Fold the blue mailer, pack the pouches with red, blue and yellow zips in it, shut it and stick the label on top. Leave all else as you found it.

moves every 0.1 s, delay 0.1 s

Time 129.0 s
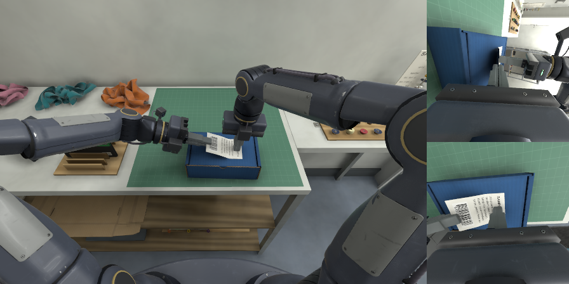C549 R518621347491600501600509497000e562537284 L498615348593537506537407498000e405553289 E500549

L500500499499500500500
hold
L500499499
hold
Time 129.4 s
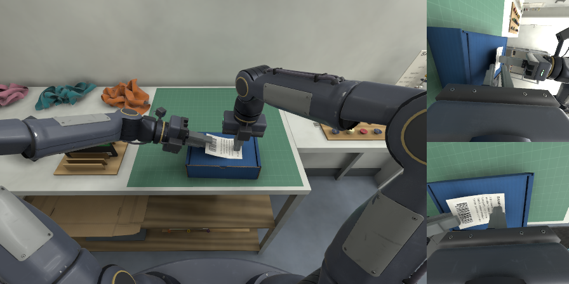C549 R518621347491600501600509497000e562537284 L498615348593537506537407499014e405553289 E500549

hold
L498498499500500500507
L488494499
L478490499500500500515
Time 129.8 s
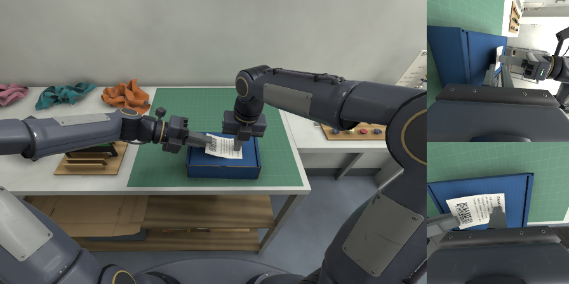C549 R518621347491600502600509497000e562537284 L497615348593537506537407499014e405553289 E500549

L471485498
L468481497500500500520
L466477496
R500508499 L465473496500501500510
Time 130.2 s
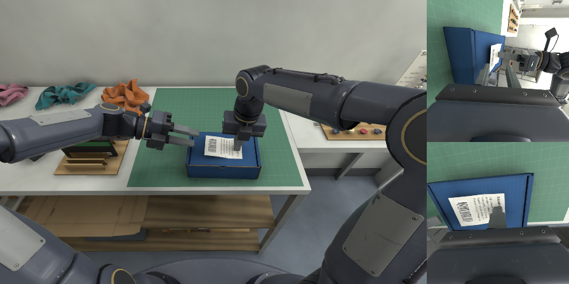C549 R518621347491600502600509497000e562537284 L486609347593537506537407499039e404549280 E500549

R496499499 L463470495
R490489499 L463469495500500500510
R478488499 L462467495
R471495499 L466471495
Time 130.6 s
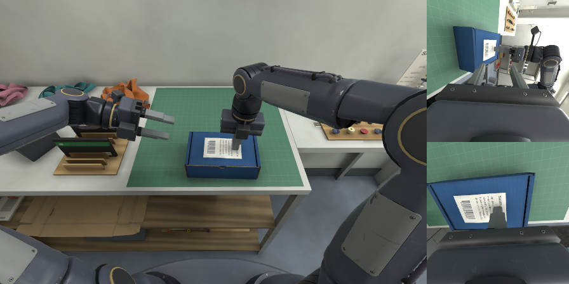C549 R516619347491600500600509496000e561537284 L469596345592538506538407499060e406544269 E500549

R479505500 L478482497
R494510500 L494494498
R501513499
R501512499
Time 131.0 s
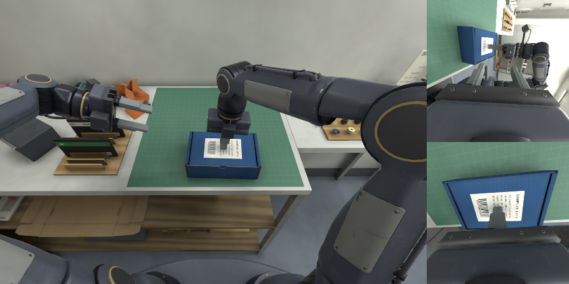C549 R508620347491600500600509496000e557538287 L460588344593537506538407499059e408542265 E500549

R501511499
hold
hold
hold
